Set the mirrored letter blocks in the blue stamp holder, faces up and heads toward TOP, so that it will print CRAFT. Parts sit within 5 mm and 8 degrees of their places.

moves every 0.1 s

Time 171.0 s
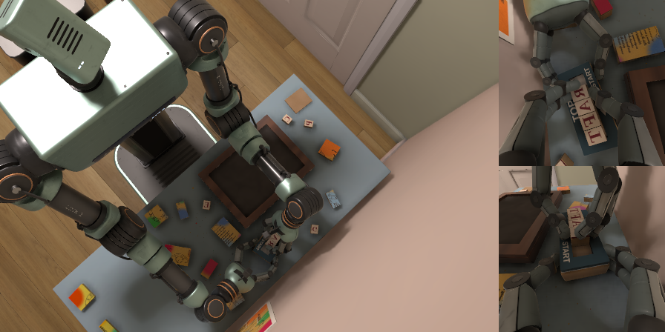C581 R508831235563547562570499429060t500462645i512538647m488541646e417777252 L513824242466585460451521585018t500519645i512489644m488477648e484786327

Lt500503500i500495501m500496500
Lt500507500i500490501m500495500
Lt500507501i500490502m500498500
Rt500526494i500481497 Lt500507500i500491501m500500499
Lt500506500i500495501
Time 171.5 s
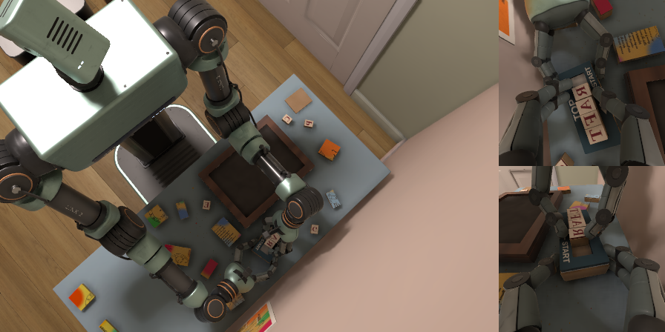C581 R508831235563547562570499429060t500462645i512537647m488541646e417777251 L513823242466585460451521585032t500525645i512478646m488474647e484786327

Li500497501
Lt500503501
Lt500501501
L499499501t500500501i500499500
L501496501500500499500
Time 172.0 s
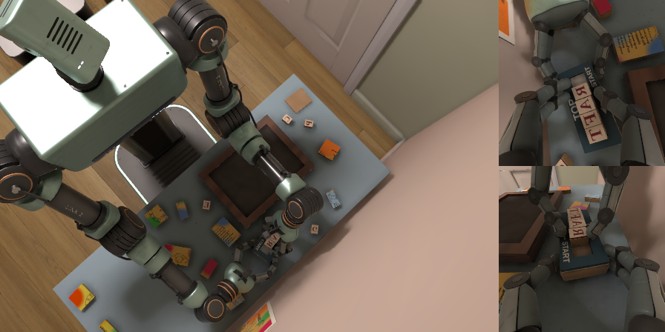C581 R508831235563547562571499429060t500462645i512537647m488541646e417777251 L513823243466585460451521585034t500527645i512475647m488475646e484786327

L501490500
L501484500t500499500
L500480500
L499479500
L499484500
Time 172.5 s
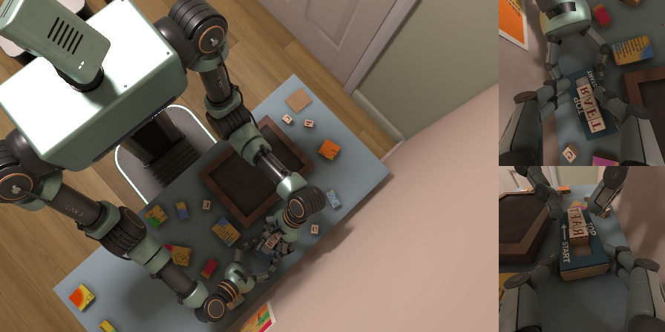C581 R508831235563547562570500429060t500462645i512537647m488541646e417777251 L514815242467585460451521585034t500526646i512475647m488475646e484786326

L499492501
hold
hold
L498500500500501500500t500499500i500501500
L487505497500506502500t500495500i500505500m500504500
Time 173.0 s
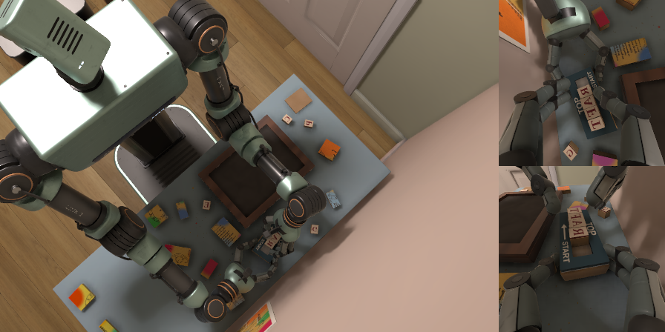C581 R508831235563547562570499429060t500462645i512538647m488541646e417777251 L513814242466585460452521585033t500526646i512475647m488475646e484785325

L476511494499512503500t500495500
L480516494499515504500t500495500i500505500m500504500
L491518496500515504500t500495500i500505500m500504500
L500516499500511503500m500504500
L502512502500506502500t500498500i500501500m500501500
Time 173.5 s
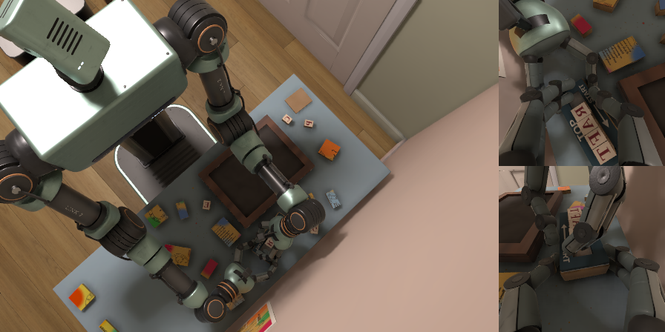C581 R508831235563547562571500429060t500462645i512537647m488541646e417777251 L506822241452582469472519594019t500518646i512482647m488481646e486783321

L502507504t500495498i500504499m500503499
L502502504t500500499i500501500m500502500
L502500504t500501500
L502499504
L501499504
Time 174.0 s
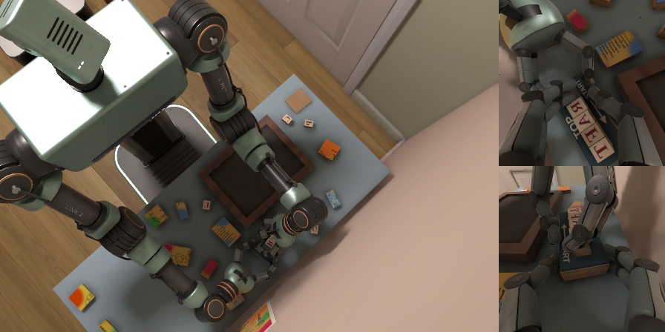C581 R508831235563547562570499429060t500462645i512537647m488541646e417777251 L508824242452582470472519594018t500518645i512484647m488483646e487784323

L501499503
hold
hold
L501499502m500502500
hold
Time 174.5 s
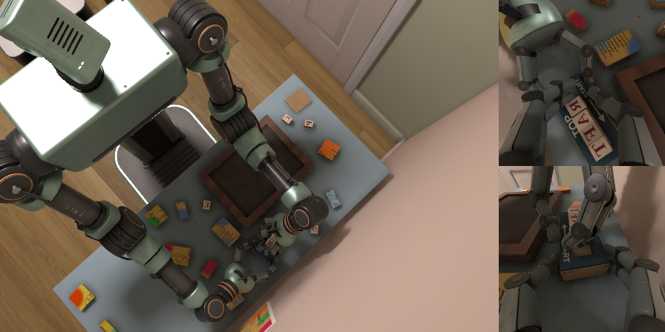C581 R508831235563547562570499429060t500462645i512538647m488541646e417777251 L508824243452582470472519594019t500518645i512484647m488481647e488784323

hold
Lm500503499
Lm500504499
hold
hold
L500500502m500504498
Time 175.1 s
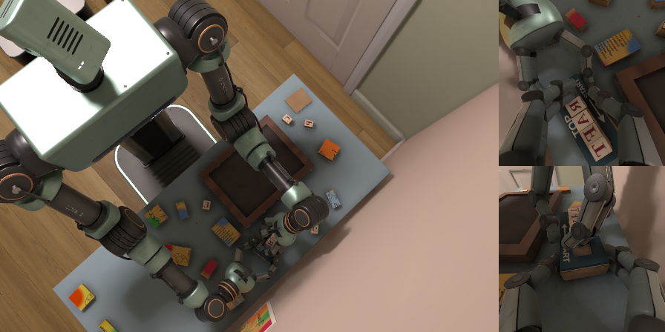C581 R508831236563547562570499429060t500462645i512538647m488541646e418777252 L508824243452582470472519594018t500518645i512484647m488482647e488784323

L501500503
L501499503
L501499503
Lm500506498
hold
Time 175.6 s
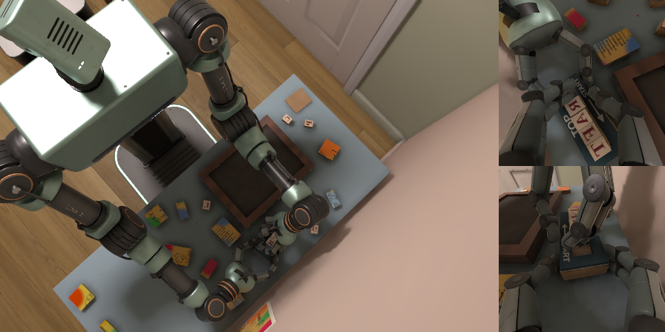C581 R508831236563547562570499429060t500462645i512538647m488541646e418777252 L509824244452582470473519594019t500518645i512484647m488481647e488784324

L498497498m500507498
Rt500526492i500481496m500478497 L495494495m500507498
L496486495
L498480499500499500500t500504500i500495500m500499499
L502484504500495500500t500509500i500490500m500489501
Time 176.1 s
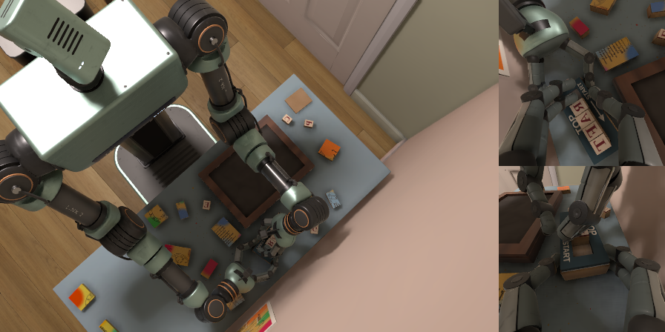C581 R508832235563547562570499429060t500463645i512538647m488541647e417777251 L508818242452582469471519594019t500520645i512481647m488486645e487783322

L506492510499490500500i500491500m500488501
L510497515499486500500m500490501
L512498518500483501500
L513498520500480501500
L512498520499480500500
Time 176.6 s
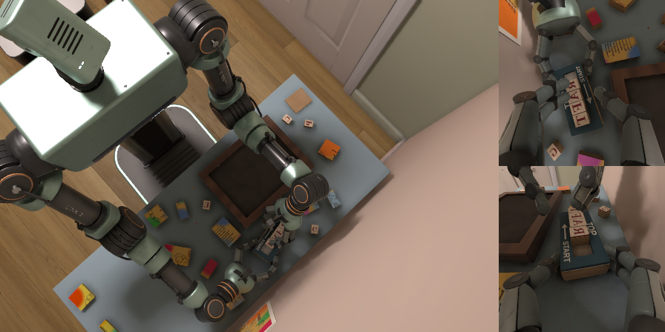C581 R508832235563547562570499429060t500463644i512538647m488542647e417777251 L514817250463582456445519581036t500527645i512474647m488474646e487788334

L511498520499481500500
L511498520500481500500
L511498520500480500500
L510498520499481500500
L510498521499481500500
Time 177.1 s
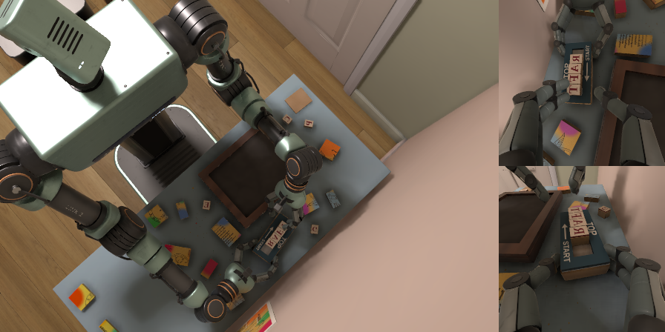C581 R508832235563547562570499429060t500463644i512538647m488542647e417777251 L520816260479581446422520559036t500527645i512474647m488474646e486791352

L510498521500481501500
L510499520500480501500
L509499520500480500500
L509499521500481499500
L509499521499481499500
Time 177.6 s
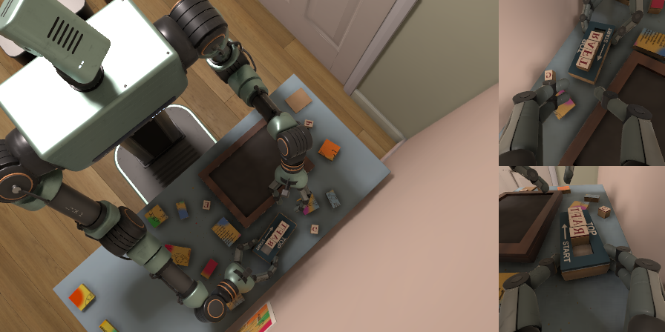C581 R508832235563547562570499429060t500463644i512538647m488542647e417777251 L527815271502581441405519524036t500527645i512474647m488474646e484790368

L508499521499481500500
L508499520500481500500
L508500521500480500500
L508500521500480500500
L507500521500481500500
